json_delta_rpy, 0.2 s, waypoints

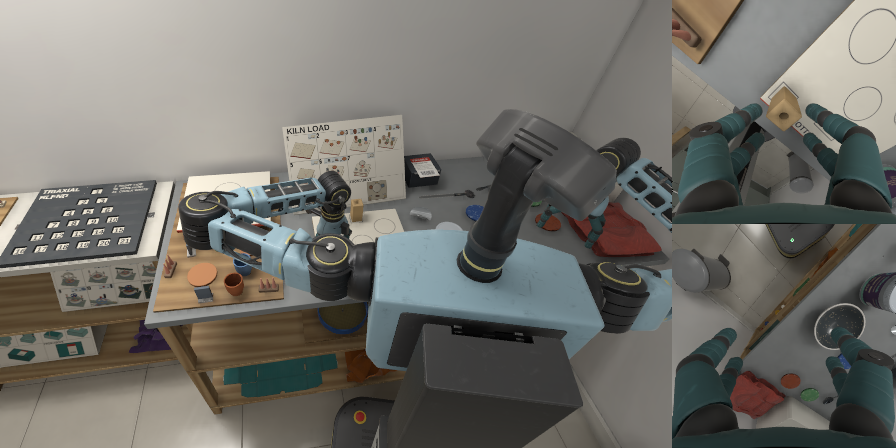R 382 -329 251, 0 0 -100, 50 87 0, 98, tips 19 -57 131, 19 57 131, -19 57 131, -19 -57 131. L 345 265 122, 0 1 -100, 87 -49 -1, 44, tips 19 30 131, 19 -30 131, -19 -30 131, -19 30 131. Base. Camera -329 189 918, 69 7 -72, 12 -99 2

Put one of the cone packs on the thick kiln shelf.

{"right": {"position": {"x": -0.1, "y": 0.1, "z": 0.1}, "thumb": {"thumb_x": -0.5, "thumb_y": -0.4, "thumb_z": -0.1}, "index": {"index_x": 0.0, "index_y": 0.6, "index_z": -0.1}, "middle": {"middle_x": 0.0, "middle_y": 0.4, "middle_z": -0.1}, "ring": {"ring_x": 0.0, "ring_y": -0.8, "ring_z": -0.1}}, "left": {"position": {"x": -0.3, "y": -0.4, "z": -0.7}, "thumb": {"thumb_x": 0.0, "thumb_y": 0.3, "thumb_z": -0.2}, "index": {"index_x": 0.0, "index_y": -0.3, "index_z": 0.4}, "middle": {"middle_x": 0.0, "middle_y": -0.6, "middle_z": 0.0}, "ring": {"ring_x": 0.0, "ring_y": 0.1, "ring_z": 0.0}}, "base": {"forward": 0.2, "left": 0.5, "turn_left": -0.1}}
